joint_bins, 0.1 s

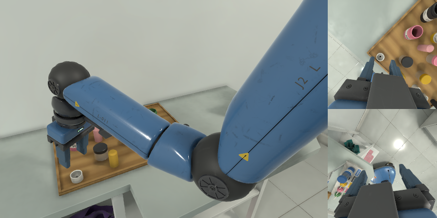R joints 0 38 77 0 -115 10, 637 -213 206, 0 0 -100, -17 -99 0, 94. L joints 64 14 95 0 -94 3, 291 656 93, 10 22 -97, 92 -39 0, 45. Torso joints 764. Base. Camera -103 397 475, 86 6 -51, 8 -100 1

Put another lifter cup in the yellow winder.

128 128 128 128 128 128 255 128 128 126 128 129 128 122 128 128 128 128
